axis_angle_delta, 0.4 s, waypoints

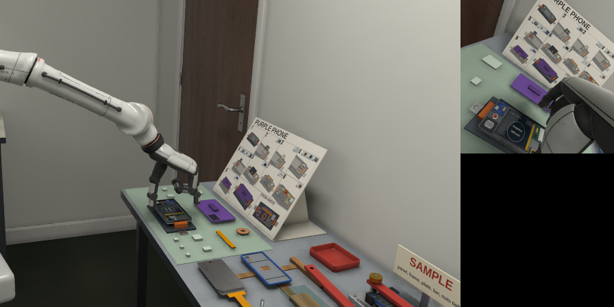R 629 -144 846, 0 1 -100, 98 -22 0, 79, tips 21 -1 177, 21 138 178, 9 62 105, -14 57 93, -31 56 85. Base. Camera -102 -1286 1395, 61 75 -28, 79 -61 8

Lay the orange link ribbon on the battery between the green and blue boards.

position: 0.4 -2.5 0.6; rotation: 0.26 0.07 -0.96 0.5; gripper: 5.1; thumb: 0.0 2.0 0.0; index: 0.0 -2.1 0.0; middle: 0.0 0.0 0.0; ring: 0.0 0.1 -0.1; little: 0.1 0.0 -0.1
base: 0.0 0.0 0.0
